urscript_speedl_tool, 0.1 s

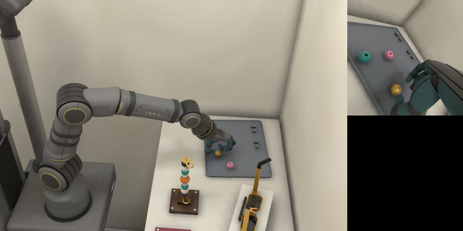R 141 981 981, 0 100 -1, 97 1 25, 19, tips 13 17 90, 14 61 91, 5 36 62. Base. Camera 1824, 0 65 76, 100 0 0

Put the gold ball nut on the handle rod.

speedl(in_tool([0.005, 0.001, 0.025, 0.00, 0.00, 0.00]), a=5)
rq_move(199)
set_thumb([0.000, 0.000, 0.000])
set_index([0.000, 0.000, 0.000])
set_middle([0.000, 0.000, 0.000])
set_base([0.000, 0.000, 0.00])
